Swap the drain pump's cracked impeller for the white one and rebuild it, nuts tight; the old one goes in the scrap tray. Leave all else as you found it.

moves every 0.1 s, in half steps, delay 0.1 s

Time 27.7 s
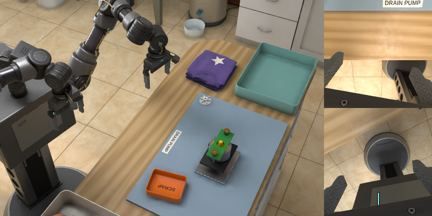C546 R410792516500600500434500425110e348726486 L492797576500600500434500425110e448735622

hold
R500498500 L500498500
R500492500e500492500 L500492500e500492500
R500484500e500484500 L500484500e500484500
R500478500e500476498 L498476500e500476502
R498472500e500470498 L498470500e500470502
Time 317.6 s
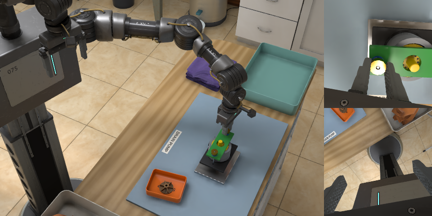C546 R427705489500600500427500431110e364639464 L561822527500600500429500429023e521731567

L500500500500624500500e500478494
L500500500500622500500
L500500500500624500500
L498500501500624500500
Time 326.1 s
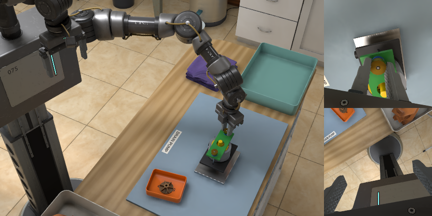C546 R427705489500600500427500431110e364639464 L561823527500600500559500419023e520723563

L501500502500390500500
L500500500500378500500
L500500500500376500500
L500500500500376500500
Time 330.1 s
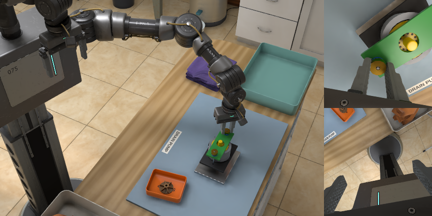C546 R427705489500600500427500431110e364639464 L561823527500600500401500488024e521728566

L498500501500608500500e499492498
L498498501500606500500
L498498501500592500500e501504502
L498498501500576500500
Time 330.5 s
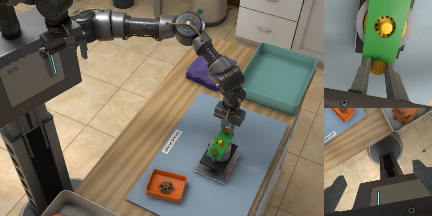C546 R428705489500600500427500431110e364640464 L561823527500600500420500560024e521725565

L498498501500570500500
L498498501500568500500e500502500
L498498501500566500500
L498498501500566500500e501502502
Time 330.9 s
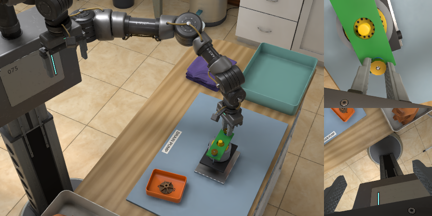C546 R427705489500600500427500431110e364639464 L561823527500600500458500591024e521726565

L498498501500566500500
L498498501500564500500
L498498501500552500500e500500500
L498498501500538500500
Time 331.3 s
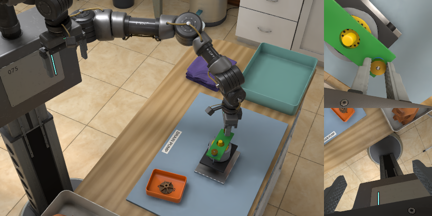C546 R427705489500600500427500431110e364639464 L561823527500600500503500600024e521725565

L498498501500530500500
L498498501500528500500
L498498501500528500500
L498498501500528500500
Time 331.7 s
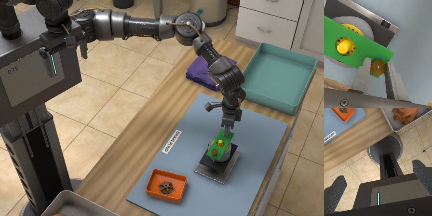C546 R427705489500600500427500431110e364639464 L561823527500600500526500597024e521725564

L498498501500528500500e503506503
L498498501500528500500
L498498501500528500500
L498498501500528500500
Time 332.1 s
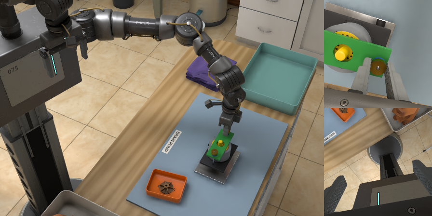C546 R428705489500600500427500431110e364639464 L561823527500600500545500589024e521726565

L498498501500528500500
L498498501500528500500
L498498501500530500500e501506504
L498498501500528500500
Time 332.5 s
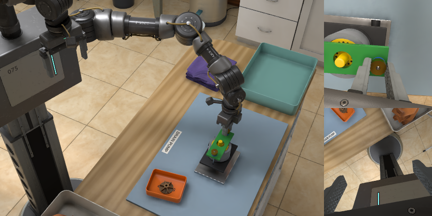C546 R428705489500600500427500431110e364639464 L561823527500600500562500578024e521725564

L498498501500528500500
L498498501500528500500
L498498501500530500500
L498498501500530500500
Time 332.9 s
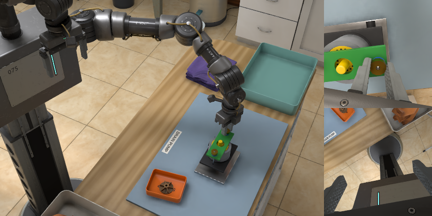C546 R427705489500600500427500431110e364639464 L561823527500600500577500564024e521725565

L498498501500528500500e501506504
L498498501500528500500
L498498501500528500500
L498498501500530500500
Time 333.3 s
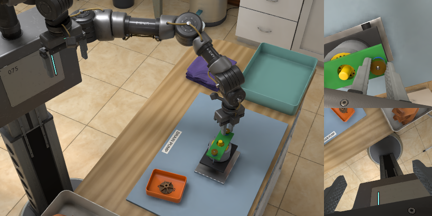C546 R428705489500600500427500431110e364640464 L561823527500600500590500544024e521726565

L498498501500530500500
L498498501500530500500e499504502
L498498501500528500500
L498498501500528500500
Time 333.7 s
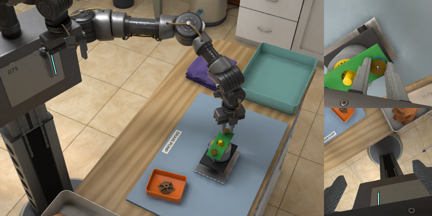C546 R428705489500600500427500431110e364639464 L561823527500600500596500527024e521726565

L498498501500530500500
L498498501500530500500
L498498501500522500500
L498498501500516500500
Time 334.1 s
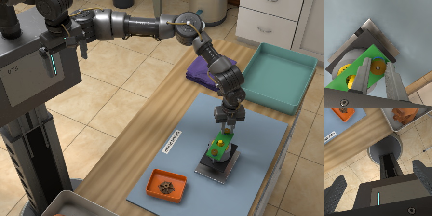C546 R427705489500600500427500431110e364639464 L561823527500600500600500508024e521725565

L498498501500512500500
L498498501500512500500e499506502
L498498501500512500500
L498498501500512500500
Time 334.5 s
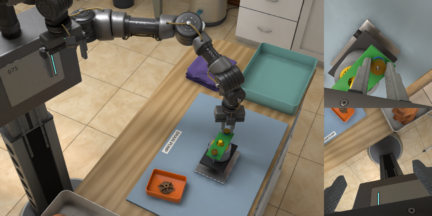C546 R428705489500600500427500431110e364639464 L561823527500600500600500501024e521725565

L498498501500512500500
L498498501500512500500e501504502
Re495498506 L498498501500512500500
L498498501500512500500
